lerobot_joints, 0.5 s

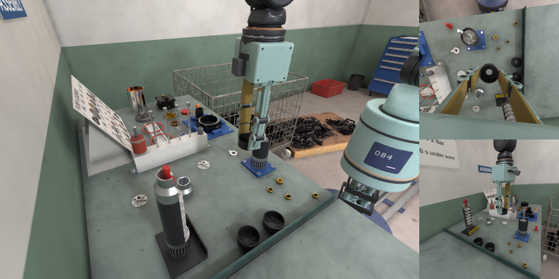R joints 30 32 103 0 44 4, 683 -376 212, 2 -1 -100, 57 82 1, 57. Torso joints 144. Base. Camera 1116 -163 508, -64 -53 -55, -63 78 -1
{"j1.pos": 30.1, "j2.pos": 31.8, "j3.pos": 103.1, "j4.pos": 0.4, "j5.pos": 43.7, "j6.pos": 4.2, "grip.pos": 32, "t1.pos": 143.9, "forward.pos": 0.0, "left.pos": 0.0, "turn_left.pos": 0.0}

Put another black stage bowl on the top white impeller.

{"j1.pos": 34.9, "j2.pos": 23.5, "j3.pos": 109.7, "j4.pos": -0.1, "j5.pos": 46.6, "j6.pos": -0.2, "grip.pos": 30, "t1.pos": 143.9, "forward.pos": -0.1, "left.pos": 0.1, "turn_left.pos": 0.0}
